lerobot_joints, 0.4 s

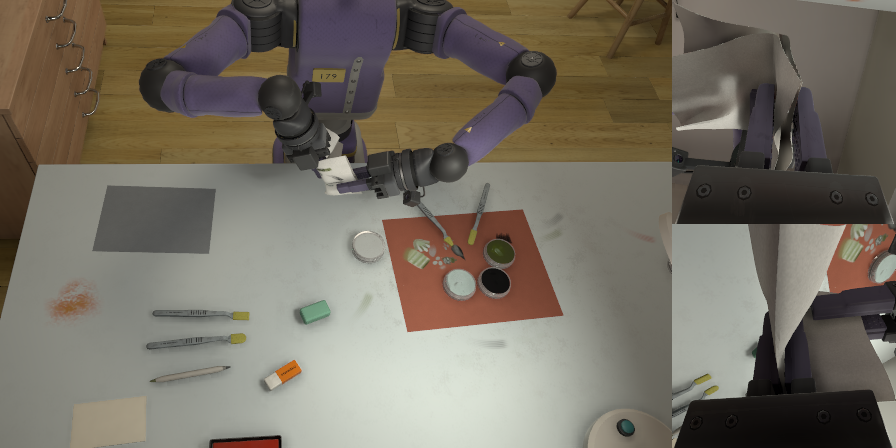R joints 100 45 -70 111 -75 85 -104, 360 -56 172, 5 42 -91, 11 90 42, 2. L joints 116 41 -115 100 -10 41 95, 380 -18 163, -11 -90 -42, 99 -12 0, 13. Torso joints 246. Camera 983 -156 958, -54 12 -83, 8 99 9
{"right_j1.pos": 100.3, "right_j2.pos": 44.7, "right_j3.pos": -69.8, "right_j4.pos": 111.3, "right_j5.pos": -74.9, "right_j6.pos": 85.1, "right_j7.pos": -104.1, "right_grip.pos": 3, "left_j1.pos": 116.2, "left_j2.pos": 41.1, "left_j3.pos": -115.0, "left_j4.pos": 99.8, "left_j5.pos": -9.8, "left_j6.pos": 40.7, "left_j7.pos": 95.3, "left_grip.pos": 19, "t1.pos": 245.6}

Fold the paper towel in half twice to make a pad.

{"right_j1.pos": 100.3, "right_j2.pos": 44.7, "right_j3.pos": -69.8, "right_j4.pos": 111.3, "right_j5.pos": -74.9, "right_j6.pos": 85.1, "right_j7.pos": -104.1, "right_grip.pos": 0, "left_j1.pos": 113.0, "left_j2.pos": 40.6, "left_j3.pos": -115.1, "left_j4.pos": 100.2, "left_j5.pos": -10.5, "left_j6.pos": 38.4, "left_j7.pos": 92.9, "left_grip.pos": 19, "t1.pos": 245.6}
